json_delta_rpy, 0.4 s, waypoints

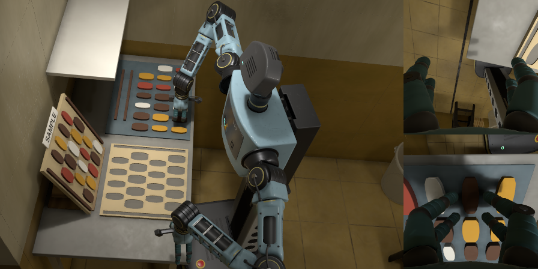R 205 -377 51, 0 0 -100, 22 98 0, 34, tips 19 -25 131, 19 25 131, -19 25 131, -19 -25 131. L 322 271 172, 0 0 -100, 0 -100 0, 112, tips 19 66 131, 19 -66 131, -19 -66 131, -19 66 131. Base. Camera 524 829 1628, -20 -55 -81, -97 20 11

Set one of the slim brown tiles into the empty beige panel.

{"right": {"position": {"x": -3.7, "y": 0.9, "z": -26.0}, "rotation": {"roll": -0.2, "pitch": 0.2, "yaw": 0.0}, "thumb": {"thumb_x": 0.0, "thumb_y": 0.5, "thumb_z": -0.2}, "index": {"index_x": 0.0, "index_y": 0.4, "index_z": 0.1}, "middle": {"middle_x": 0.0, "middle_y": 0.4, "middle_z": 0.1}, "ring": {"ring_x": 0.0, "ring_y": -0.3, "ring_z": 0.1}}, "left": {"position": {"x": 0.2, "y": 0.1, "z": -0.2}, "rotation": {"roll": -0.1, "pitch": 0.0, "yaw": 0.0}}, "base": {"forward": -0.1, "left": -0.2, "turn_left": 0.0}}
